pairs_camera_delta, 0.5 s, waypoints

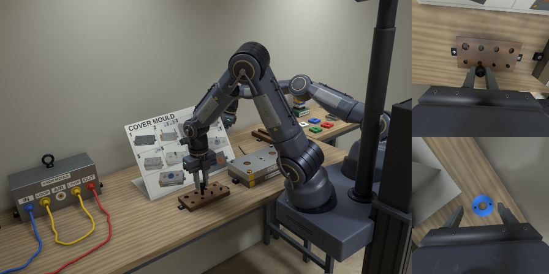R 73 -8 1658, -27 89 37, -6 -40 91, 80. L -15 170 1218, 7 91 41, 83 -28 48, 23. Base. Camera 732, -7 -91 -41

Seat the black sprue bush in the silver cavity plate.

R: position x=+0 y=+0 z=+0 | L: position x=+146 y=-99 z=+91 rotation rx=+0.0 ry=+0.0 rz=+0.0 grip=-22 | base forward=+0 left=+0 turn_left=+0.0
